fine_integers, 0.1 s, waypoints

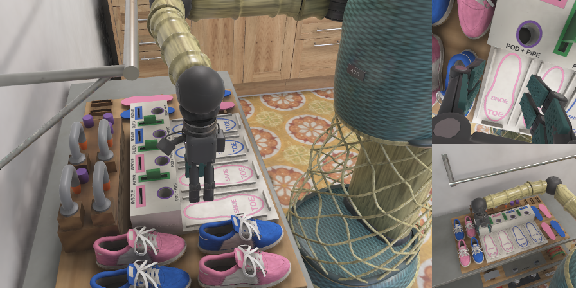R 719 95 129, 3 -2 -100, -33 -95 1, 64. Base. Camera 971 645 721, -37 -69 -63, -88 47 0
71884,9476,12939,30837,-5154,580,6411,0,0,0

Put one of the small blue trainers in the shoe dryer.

72036,17613,11881,31058,-5061,-8,6411,9,0,7
